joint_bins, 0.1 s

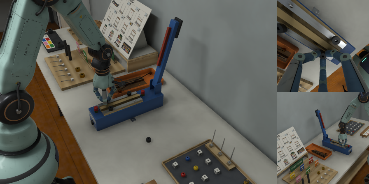R joints -15 15 130 -5 27 -168, 332 91 101, 0 0 -100, -99 -11 0, 14, tips 0 -15 146, 13 8 146, -12 7 146. Torso joints 268. Base. Camera 13 -769 863, 39 68 -62, 87 -49 0

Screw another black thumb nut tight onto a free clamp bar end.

128 128 128 128 128 153 0 128 133 125 123 126 123 133 125 123 128 128 128 128
